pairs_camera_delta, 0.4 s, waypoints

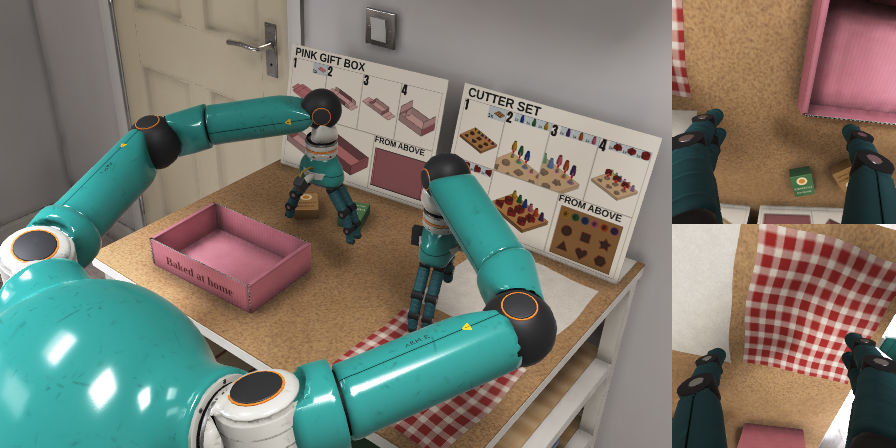R 164 125 1274, -1 84 54, -42 49 -76, 126, tips 0 -75 146, 12 74 147, -12 74 146. L -28 -3 1465, -1 85 53, -83 -30 47, 126, tips 0 75 145, 12 -74 146, -12 -74 147. Base. Camera 897, 0 -85 -53

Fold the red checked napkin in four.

R: position x=-1 y=+0 z=+1 thumb thumb_x=+0 thumb_y=+1 thumb_z=+0 index index_x=+0 index_y=+0 index_z=+0 middle middle_x=+0 middle_y=+0 middle_z=+0 | L: position x=+0 y=+0 z=+0 rotation rx=-0.5 ry=+0.4 rz=-0.7 thumb thumb_x=+0 thumb_y=+1 thumb_z=+0 index index_x=+0 index_y=+0 index_z=+0 middle middle_x=+0 middle_y=+0 middle_z=+0 | base forward=+29 left=-64 turn_left=+0.0
